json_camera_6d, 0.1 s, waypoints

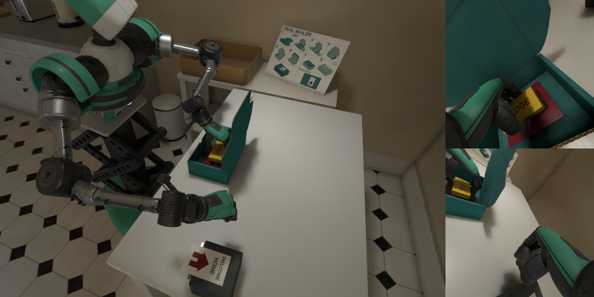R -3 190 679, 14 65 75, 82 -50 28, 0, tips 21 44 80, 17 48 124, 6 43 74, -10 40 66, -22 39 60. L -16 13 970, 0 72 70, -94 -24 25, 51, tips 15 -13 124, 21 -79 125, 4 -78 126, -12 -78 122, -28 -74 109. Base. Camera 1476, 1 -72 -69
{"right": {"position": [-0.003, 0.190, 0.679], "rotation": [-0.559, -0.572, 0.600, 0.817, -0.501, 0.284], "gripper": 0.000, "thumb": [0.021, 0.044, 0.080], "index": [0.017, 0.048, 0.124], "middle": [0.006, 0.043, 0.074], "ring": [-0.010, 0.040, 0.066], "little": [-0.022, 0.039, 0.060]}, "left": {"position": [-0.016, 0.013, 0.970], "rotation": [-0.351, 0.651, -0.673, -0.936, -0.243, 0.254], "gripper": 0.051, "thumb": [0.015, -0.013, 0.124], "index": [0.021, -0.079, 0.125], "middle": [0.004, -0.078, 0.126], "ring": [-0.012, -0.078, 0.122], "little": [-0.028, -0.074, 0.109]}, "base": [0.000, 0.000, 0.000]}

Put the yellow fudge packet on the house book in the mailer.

{"right": {"position": [-0.003, 0.190, 0.679], "rotation": [-0.559, -0.572, 0.600, 0.817, -0.501, 0.284], "gripper": 0.000, "thumb": [0.022, 0.045, 0.081], "index": [0.017, 0.048, 0.125], "middle": [0.006, 0.043, 0.074], "ring": [-0.010, 0.040, 0.067], "little": [-0.022, 0.039, 0.060]}, "left": {"position": [-0.016, 0.025, 0.982], "rotation": [-0.352, 0.650, -0.673, -0.936, -0.241, 0.256], "gripper": 0.036, "thumb": [0.015, -0.020, 0.124], "index": [0.021, -0.074, 0.125], "middle": [0.004, -0.075, 0.124], "ring": [-0.012, -0.078, 0.122], "little": [-0.027, -0.073, 0.109]}, "base": [0.000, 0.000, 0.000]}
